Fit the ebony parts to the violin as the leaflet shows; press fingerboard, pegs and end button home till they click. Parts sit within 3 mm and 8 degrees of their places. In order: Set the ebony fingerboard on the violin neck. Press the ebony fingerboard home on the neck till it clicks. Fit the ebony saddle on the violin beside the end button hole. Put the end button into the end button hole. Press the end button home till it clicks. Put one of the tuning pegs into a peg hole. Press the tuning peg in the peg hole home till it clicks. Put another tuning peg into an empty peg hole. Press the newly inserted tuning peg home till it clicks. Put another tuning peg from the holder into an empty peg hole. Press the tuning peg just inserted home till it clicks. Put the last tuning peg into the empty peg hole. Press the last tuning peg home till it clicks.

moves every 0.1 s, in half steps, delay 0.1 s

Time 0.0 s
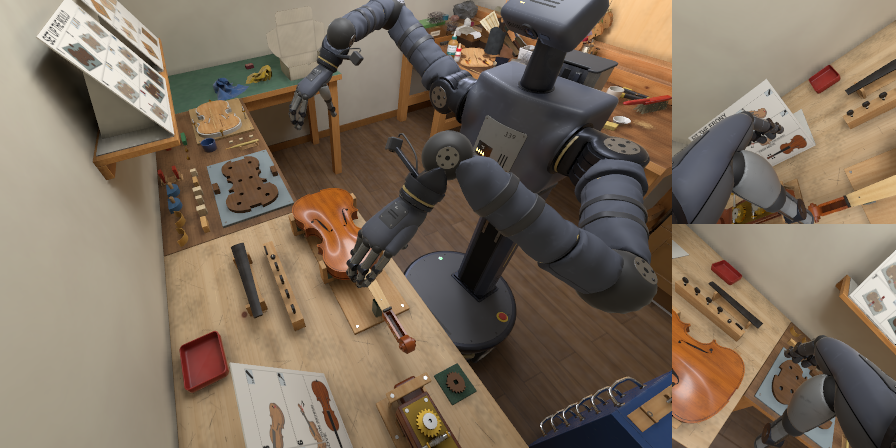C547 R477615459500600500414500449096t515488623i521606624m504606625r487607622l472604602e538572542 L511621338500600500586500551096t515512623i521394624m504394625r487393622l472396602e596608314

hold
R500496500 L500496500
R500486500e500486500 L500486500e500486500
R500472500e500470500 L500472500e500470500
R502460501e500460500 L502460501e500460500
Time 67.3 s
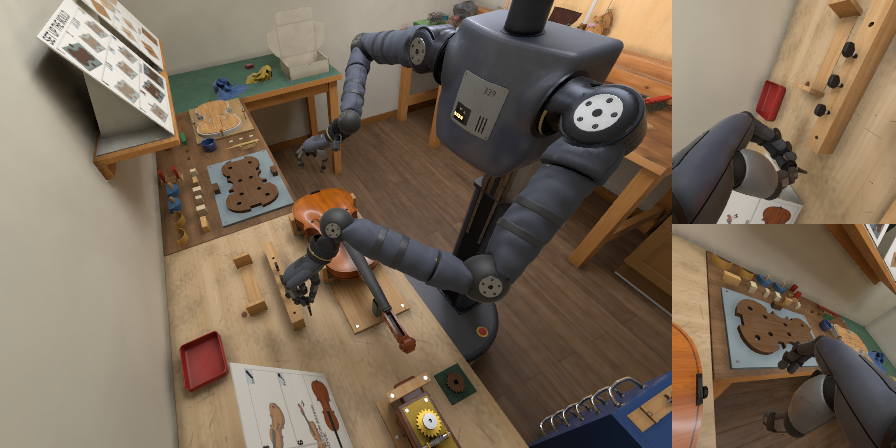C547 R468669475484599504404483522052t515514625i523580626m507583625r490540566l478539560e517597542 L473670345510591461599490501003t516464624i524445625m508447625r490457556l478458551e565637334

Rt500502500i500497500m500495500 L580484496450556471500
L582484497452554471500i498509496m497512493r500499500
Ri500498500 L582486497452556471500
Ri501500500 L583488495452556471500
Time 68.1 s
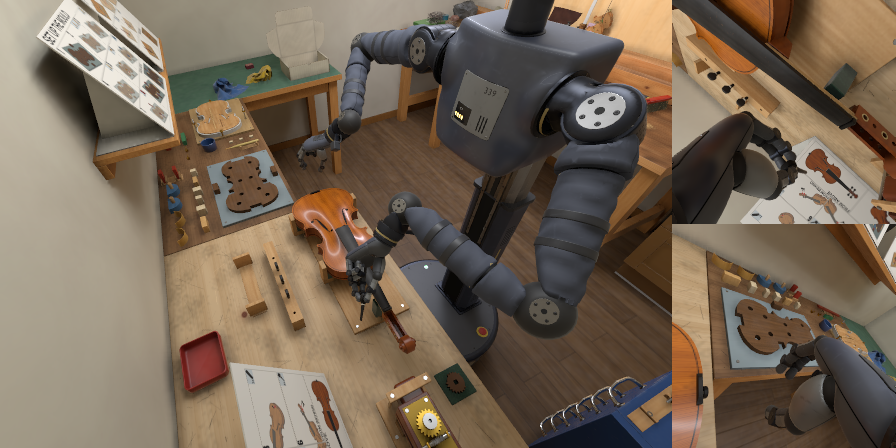C547 R468669475484599504404483522041t515518625i524575626m507575625r490540566l478539560e517597541 L507663342475537410560434456003t516464624i523445625m507447625r490457556l478458551e580628312

L578516504452554473500e531476472
L577522506452554473500
L572532509450554473500
L568544511450556473500
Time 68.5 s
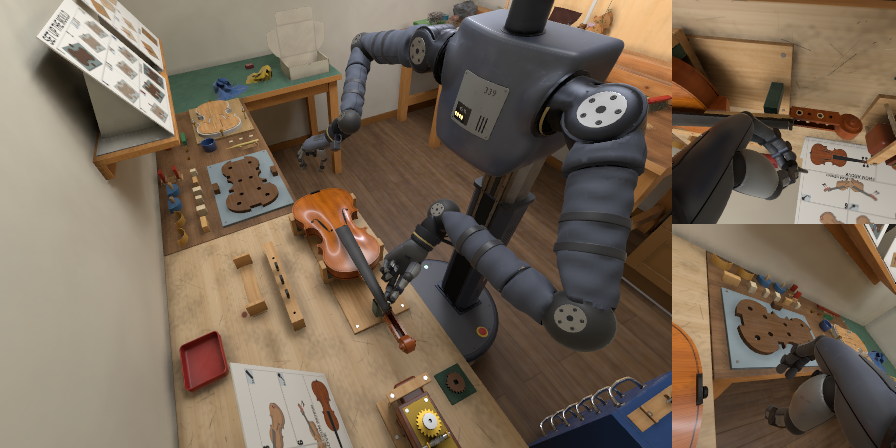C547 R468669475484599504404483522041t515519625i524575626m507575625r490540566l478539560e517597541 L524665343443512419527409467003t517464624i523445625m509448625r490457556l478458551e588623306

L560552516455552474500
L550558515459546477500i499508497m497512493
L535558510466538482500
L520552504475528484500e493504502
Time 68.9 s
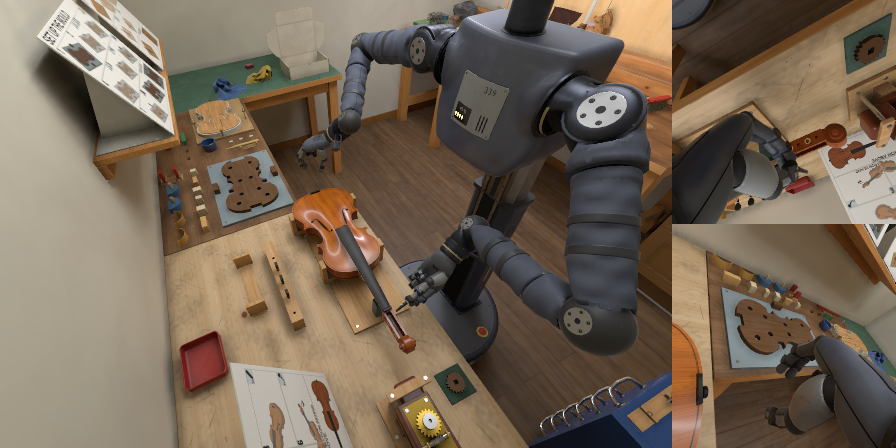C547 R468669475484599504404483522041t515519625i524575626m507575625r490540566l478539560e517597541 L536676346416500446502400497003t517464624i523445625m509448625r490457556l478458551e593623304

L508540500484518489500
L501526498492510493500
L498514499497506497500
L500506500
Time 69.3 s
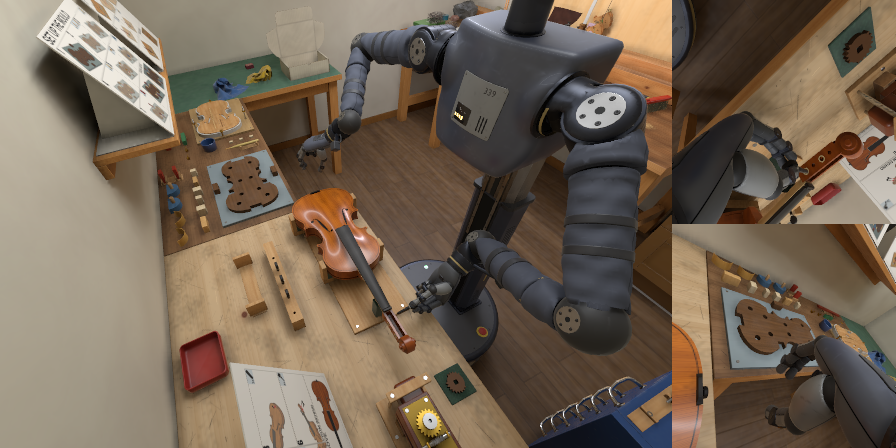C547 R468669475484599504404483522041t515519625i524575626m507575625r490540566l478539560e517597542 L538685347408501460494401512003t517464624i524445625m509448625r490457556l478458551e592624305

hold
hold
L496500499500500500500
L492500498498502501500
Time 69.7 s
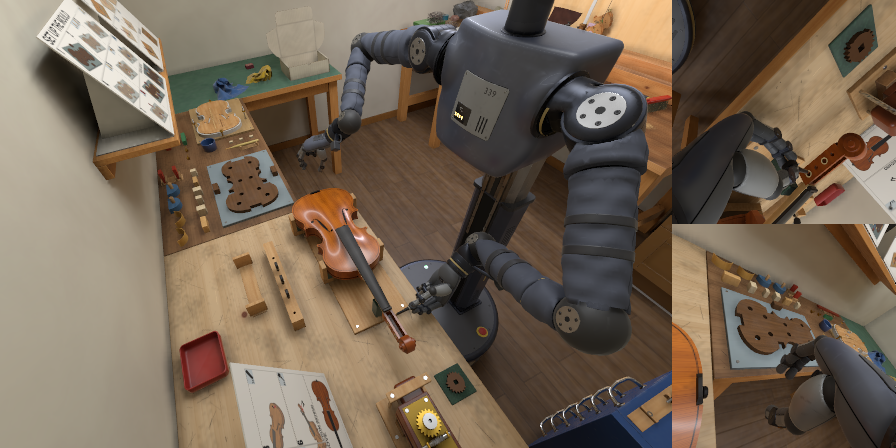C547 R468669475484599504404483522041t515519625i524575626m507575625r490540566l478539560e517597542 L538686347408501461494401512003t517464624i524445625m509448625r490457556l478458551e591624305

L488500497
L487500494t499479492i498507498m496513493
L487500494
L485500494
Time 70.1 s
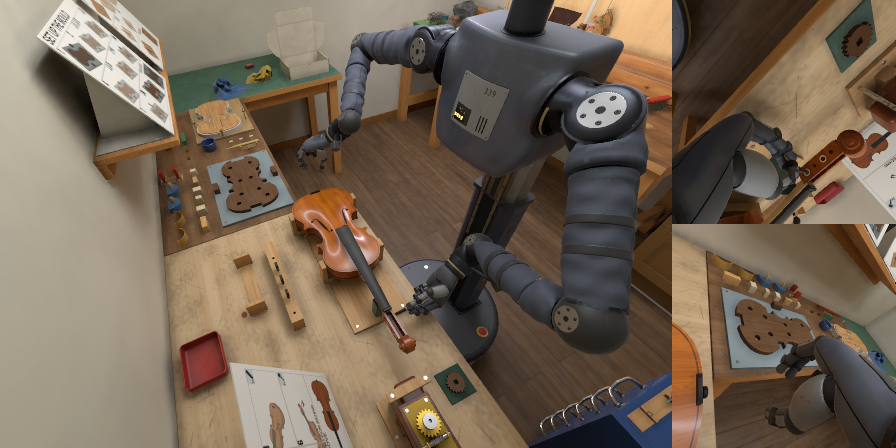C547 R468669475484599504404483522041t515519625i524575626m507575625r490540566l478539560e517597542 L536686347407500462495401513003t517464624i524445625m509448625r490457556l478458551e591624305

L485500494
L486500492
L482500491
L480500490
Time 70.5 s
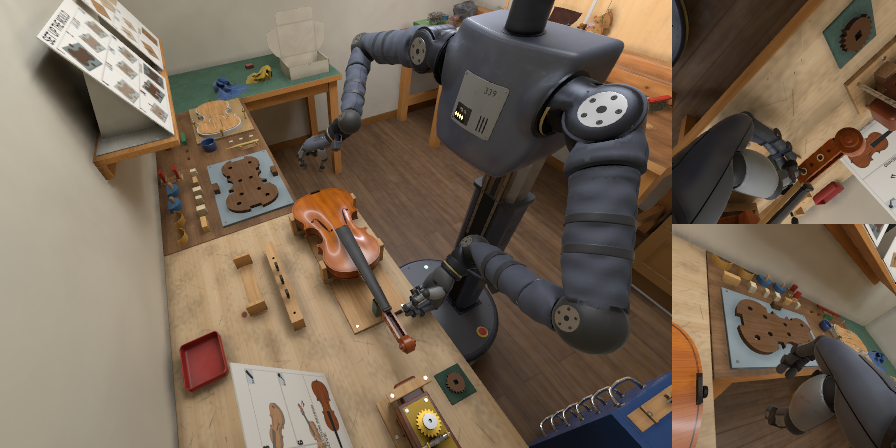C547 R468669475483599504404483522041t515519625i524575626m507575625r490540566l478539560e517597541 L533686345408500462495401513003t517464624i524445625m508448625r490457556l478458551e590623305

L480498490498500501500
L480498490
L479498492
L479498492
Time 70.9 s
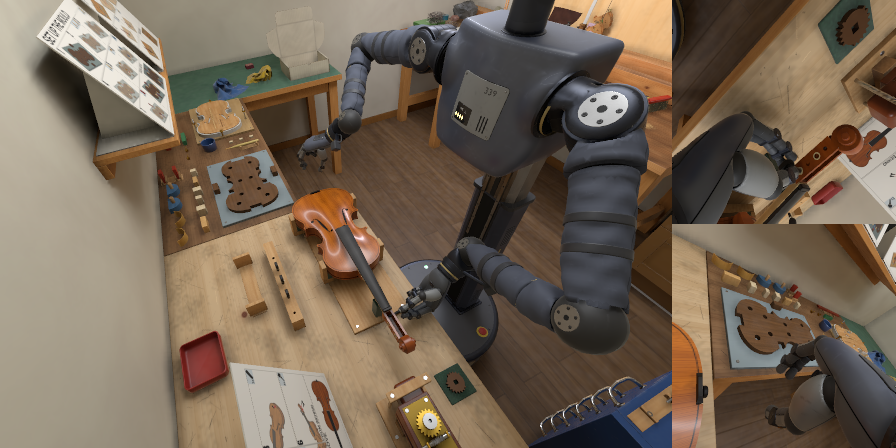C547 R468669475483599504404483522041t515519625i524575626m507575625r490540566l478539560e517597541 L531686344408499462495401514002t517464624i524445625m508448625r490457556l478458551e589623304

hold
Lt497480491i499504498m497512493
L489500495500500500500
hold
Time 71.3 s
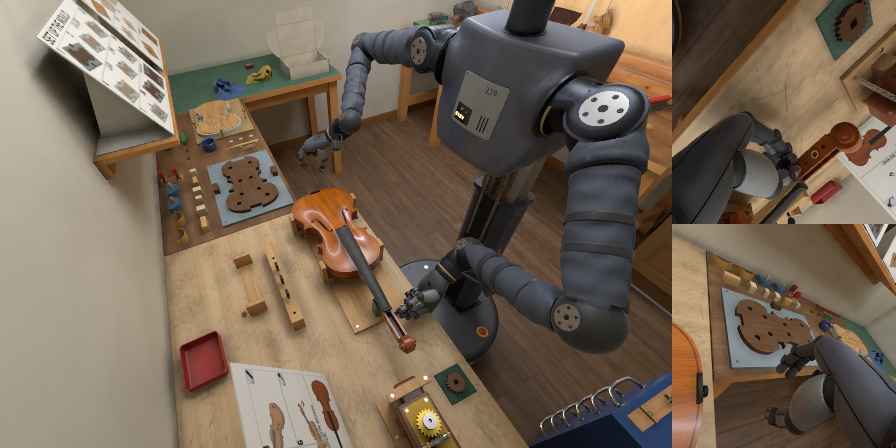C547 R468669475483599504404483522041t515519625i524575626m507575625r490540566l478539560e517597541 L530686344407499462495401514000t518463624i523447625m508448625r490457556l478458551e589622304

Lt498485495i500503499m498509496
L492500498t499495499i500501500m500503499
L494500498t500501500i500499500m501499500
L496500501t499503500i500497500m501497500
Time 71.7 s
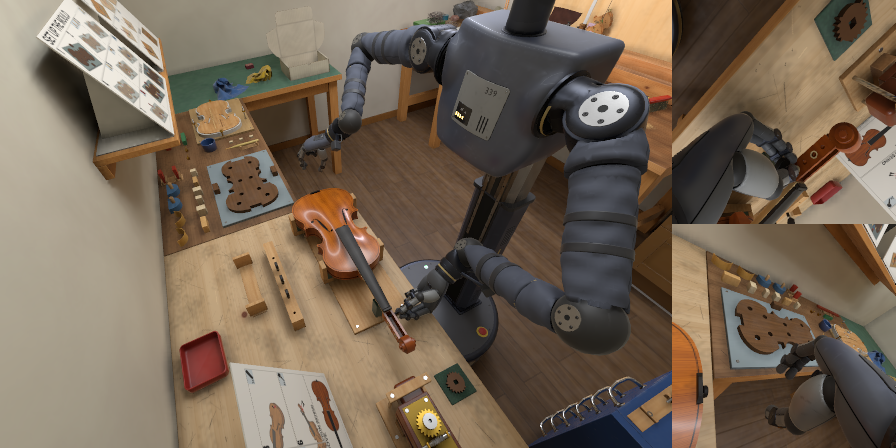C547 R468669475483599504404483522041t515519625i524575626m507575625r490540566l478539560e517597541 L530686344407499462495401514000t519462623i524447624m506448624r490457556l478458551e589622304

L498500501t499504500i500496500m501496500
L505500504t499504500i500495500m500496500
L511500505t498506501i500493501m500491501r500502504l500502504
L517502507t497505501i500494501m499492501r500501503l500501503
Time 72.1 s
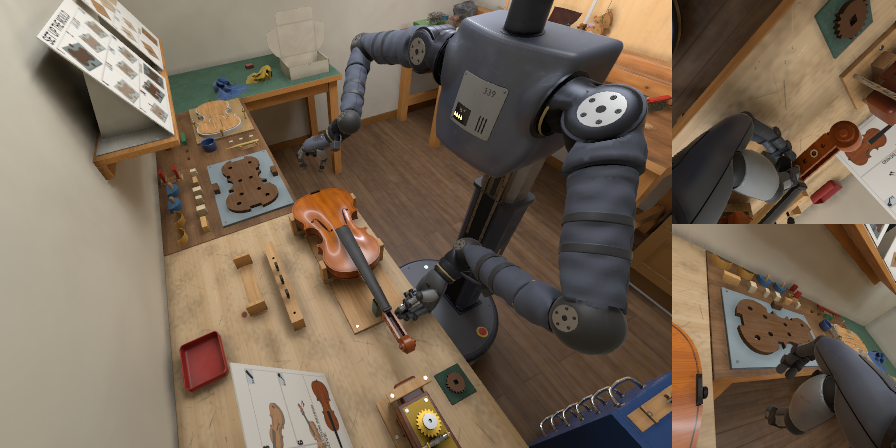C547 R468669475484599504404483522041t515519625i524575626m507575625r490540566l478539560e517597542 L529686344407499462495401514008t519467624i524443624m508444624r490457556l478458551e589622304

L519502508t497501501r500502507l501502506
L519500508502500501500m499498500r500501504
L519498508506498502500i500499500l500500503
L517498507511496505500r500500502l500500502e507498498
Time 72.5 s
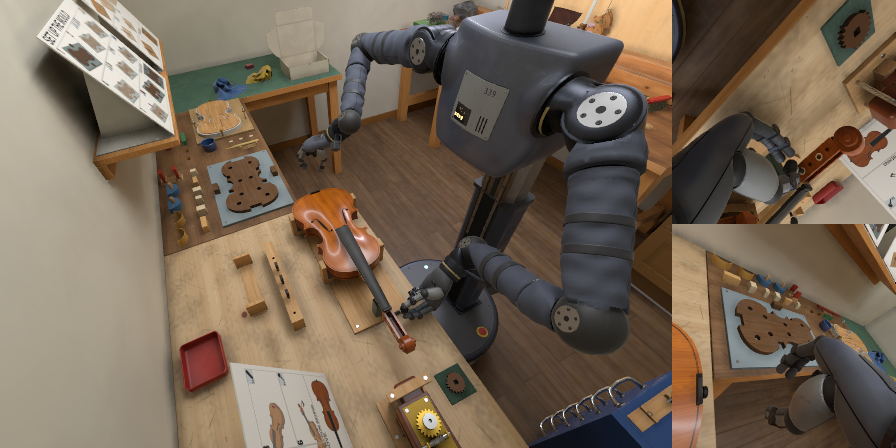C547 R468669475484599504404483522041t515519625i524575626m507575625r490540566l478539560e517597542 L533686345407499462495401513018t516470625i524438625m507437625r490459562l479460556e590623305

L515496506517496507500r500500502l500500502
L512496503515496506500l501501502
L508496502512496503500r500500502
hold
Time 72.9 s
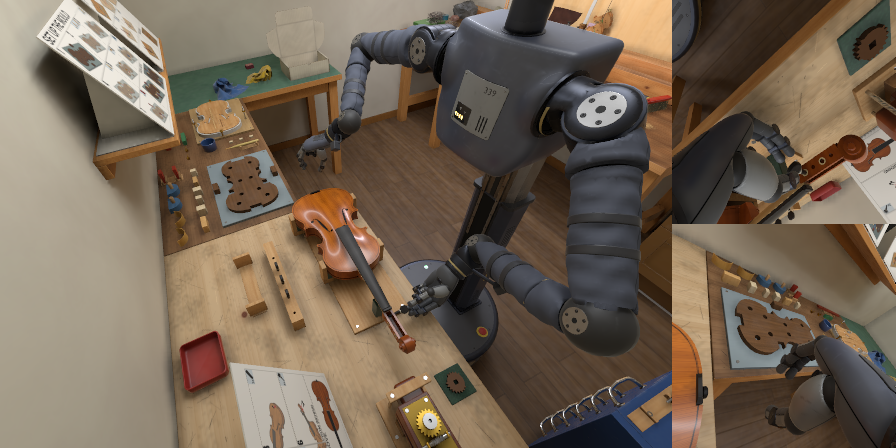C547 R468669475484599504404483522041t515519625i524575626m507575625r490540566l478539560e517597541 L537686347409500459499400503018t515469625i524437625m506437625r490459564l478461559e593623304

L500500500502500501500r500501501
hold
hold
Lt500495500i500504500m500504500
L498500499498500499500t500494500m500505500
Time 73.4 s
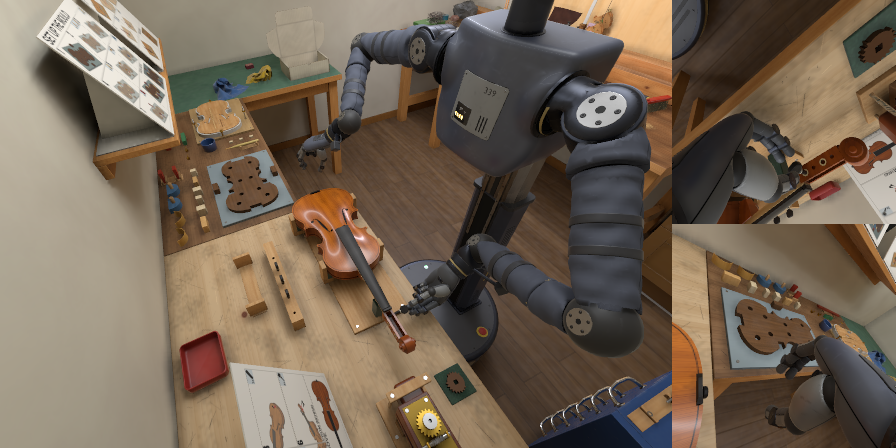C547 R468669475484599504404483522041t515519625i524575626m507575625r490540566l478539560e517597541 L537685347409501459499400500018t515469625i524437625m506437625r490460566l479461559e594622303

L498500499496500499500t500494500i500505500m500505500
L496500499496500499500t500494500i500505500m500505500
Lt500494500i500505500m500505500
L498500499498500499500t500494500i500505500m500505500
